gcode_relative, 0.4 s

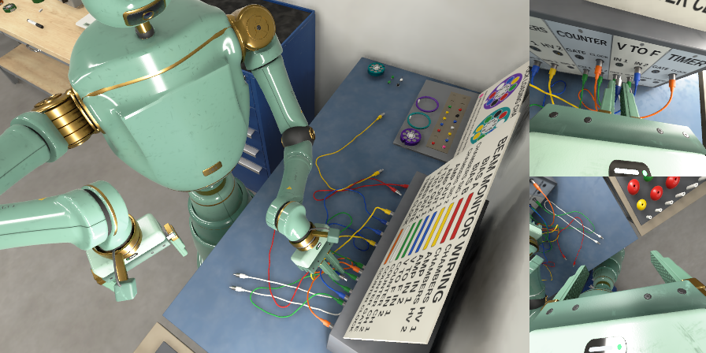R 420 -224 405, 0 0 -100, 0 -100 0, 110. L 560 107 142, 62 23 -75, 34 -94 -1, 11. Base. Camera 749 -115 993, -52 23 -82, 55 83 -11

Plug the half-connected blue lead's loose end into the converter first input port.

T2 G91 G1 X4.6 Y1.0 Z-4.3 A0.2 B0.0 C0.8 S0.0
